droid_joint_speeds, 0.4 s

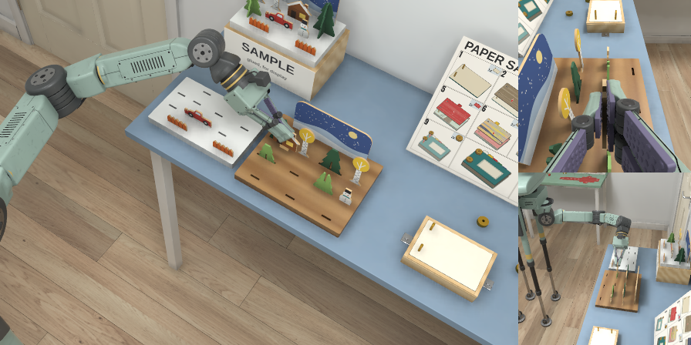R joints -20 82 68 86 71 62 34, 747 -399 124, -6 -84 -55, -100 7 0, 3. Torso joints 573. Base. Camera -33 -696 1201, 51 23 -83, 48 -88 5

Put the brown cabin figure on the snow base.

[-0.35, -0.04, -0.14, -0.02, -0.20, 0.32, 0.28, 1.00, 0.000, 0.000, 0.000, 0.000]
